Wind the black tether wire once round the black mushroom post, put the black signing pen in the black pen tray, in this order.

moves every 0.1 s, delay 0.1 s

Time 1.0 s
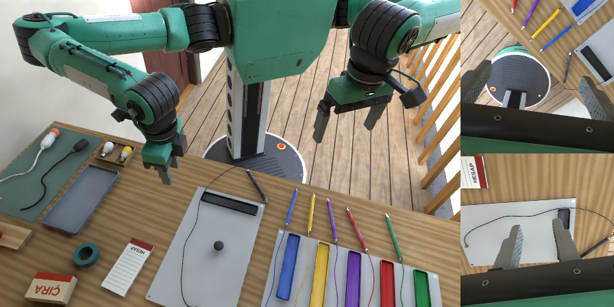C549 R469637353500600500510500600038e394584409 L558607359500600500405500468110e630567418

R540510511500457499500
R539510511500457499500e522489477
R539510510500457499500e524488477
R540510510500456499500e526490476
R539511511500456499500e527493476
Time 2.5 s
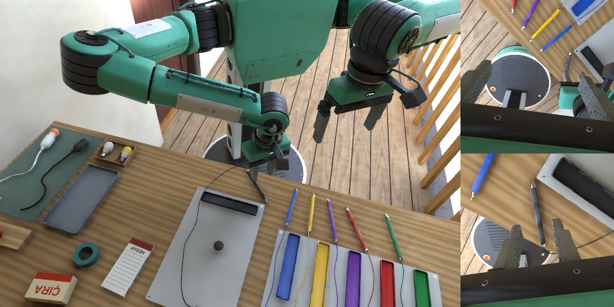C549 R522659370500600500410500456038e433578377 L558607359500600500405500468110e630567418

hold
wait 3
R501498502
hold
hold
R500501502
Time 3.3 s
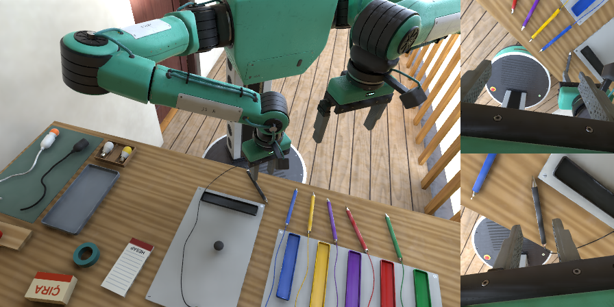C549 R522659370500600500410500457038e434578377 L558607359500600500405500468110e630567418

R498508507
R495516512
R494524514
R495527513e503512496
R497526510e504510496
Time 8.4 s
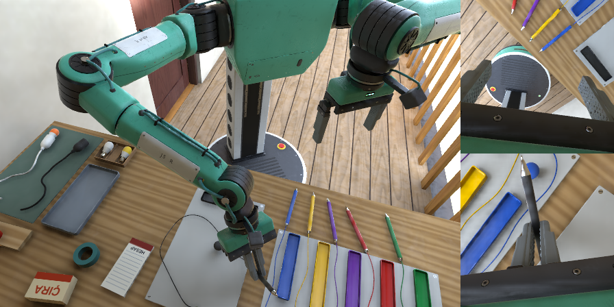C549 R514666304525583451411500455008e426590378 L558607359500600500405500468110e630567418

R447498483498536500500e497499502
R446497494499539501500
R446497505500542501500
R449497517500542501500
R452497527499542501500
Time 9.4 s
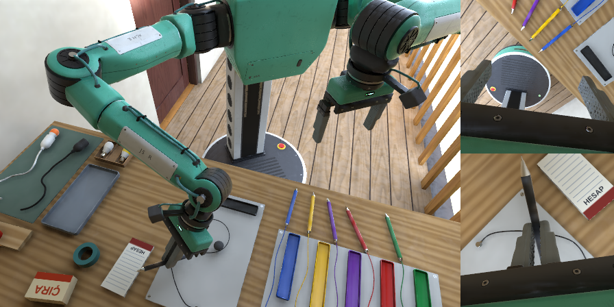C549 R465664315452582469447501585008e419590383 L558607359500600500405500468110e630567418

R506501560502536497500e499504500
R515501559501531496500e498502501
R522502556501526494500e498504501
R528504552500520489500e494507504
R534506547498515485500e489508507
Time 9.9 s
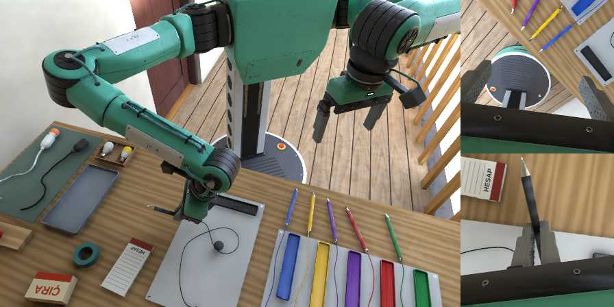C549 R468665345451587503506501600008e416592384 L558607359500600500405500468110e630567418

R542509538497510481500e492509505
R549511526496507478500e496508502
R551512511496504478500e503509497
R548511498496502481500e507508493
R537508493497501486500e509506492
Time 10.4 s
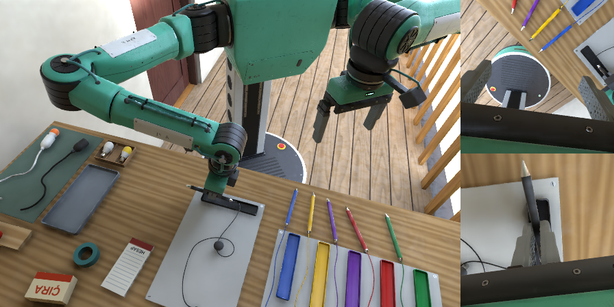C549 R491671361485599503524500597008e414596385 L558607359500600500405500468110e630567418

R526505494498500491500
R514503498499500495500
R506500501
hold
hold
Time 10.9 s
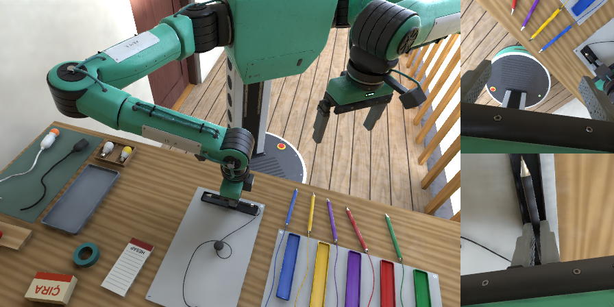C549 R503673358500600501525499597008e417598383 L558607359500600500405500468110e630567418

R500502500499500500500
R500504499499500499516
R500502499
hold
hold
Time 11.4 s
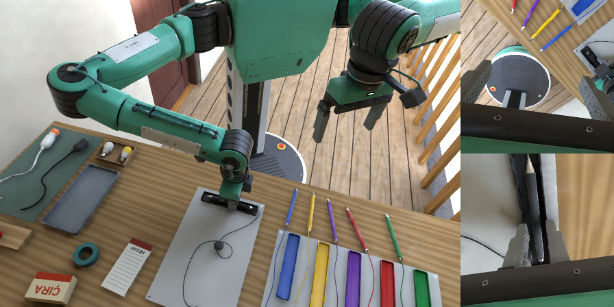C549 R503675357500600500524500597024e416599383 L558607359500600500405500468110e630567418

R501497501
R499485502
R497470502500499500540
R492458504500500501540
R486451505500500501540e486483513
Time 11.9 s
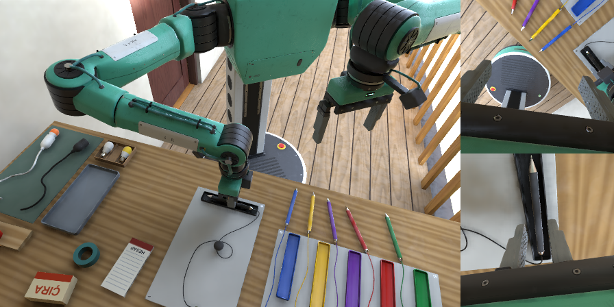C549 R502668357501600500524500597037e415597384 L558607359500600500405500468110e630567418

R480450506500500500540e484483517
R477453507500500500540
R477461508500500500524
R480471507
R489484504
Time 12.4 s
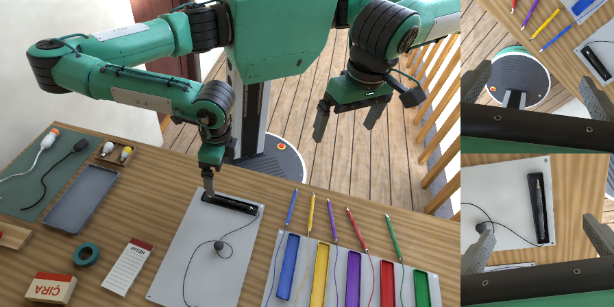C549 R491644360501600499524501597110e405590394 L558607359500600500405500468110e630567418

R497494502
hold
R501499501
hold
hold
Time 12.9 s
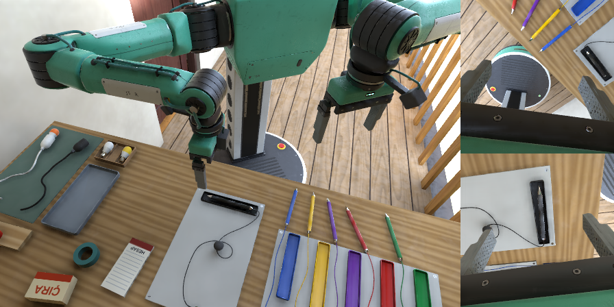C549 R488640361501600500524500597110e403590396 L558607359500600500405500468110e630567418

hold
hold
hold
hold
hold
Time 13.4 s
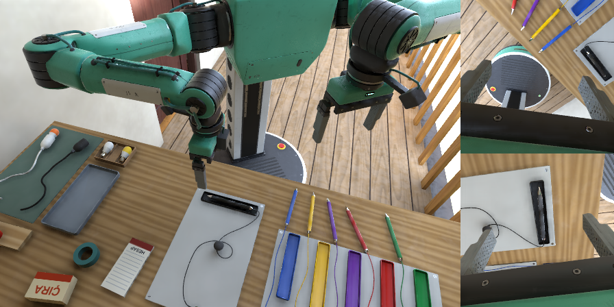C549 R488640361500600500524500597110e403590396 L558607359500600500405500468110e630567418

hold
hold
hold
hold
hold
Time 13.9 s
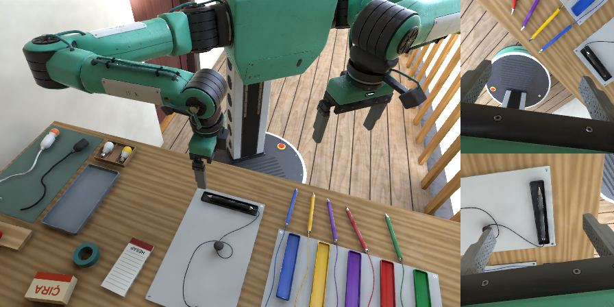C549 R488640361500600500524500597110e403590396 L558607359500600500405500468110e630567418

done
